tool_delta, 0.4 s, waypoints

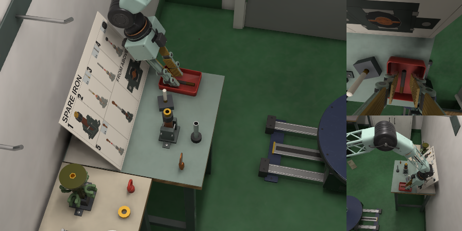R -65 1639 1132, 42 90 -12, 27 0 96, 32. Camera 1675, -4 86 51, 100 4 0

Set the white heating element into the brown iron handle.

R469488433499519499500
